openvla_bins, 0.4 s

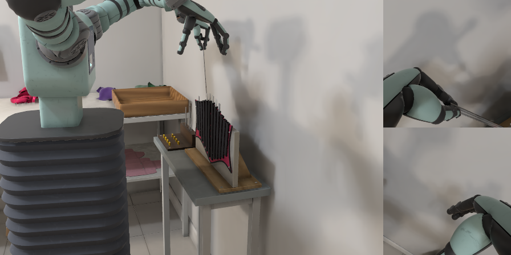R 24 -179 916, 0 96 30, 99 -4 14, 81, tips 13 -10 103, 18 89 104, 3 90 105. L 43 -295 1449, 10 95 29, -92 20 -35, 0, tips 13 -33 105, 15 -43 105, 6 -37 56. Base. Camera 581, 0 -96 -29

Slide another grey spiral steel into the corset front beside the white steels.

128 128 128 128 128 128 255 128 128 128 128 128 128 128 128 128 121 131 127 128 128 128 2 128 128 128 128 128 128 128 128 128 128 128 128
